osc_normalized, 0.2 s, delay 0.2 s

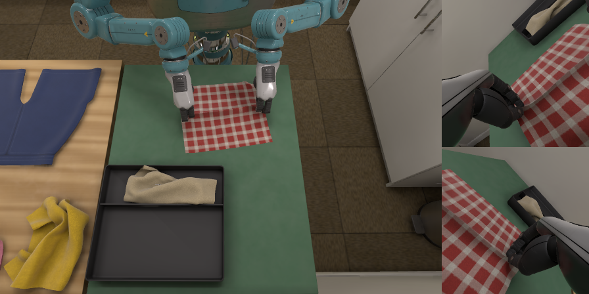R 394 -97 37, 1 0 -100, 100 1 1, 0, tips 14 48 120, 21 54 124, 5 52 123. L 388 112 37, 3 0 -100, -100 -1 -3, 0, tips 15 -47 121, 21 -58 125, 4 -55 124. Base. Camera 782 -47 699, -38 4 -93, 10 100 1

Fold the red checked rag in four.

[0.001, -0.004, 0.012, 0.000, 0.000, 0.000, 1.00, 0.000, 0.000, 0.000, 0.000, 0.000, 0.000, 0.000, 0.000, 0.000, 0.000, 0.002, 0.012, 0.000, 0.000, 0.000, 1.00, 0.000, 0.000, 0.000, -0.001, 0.006, 0.002, 0.000, 0.000, 0.000, 0.000, 0.000, 0.000]
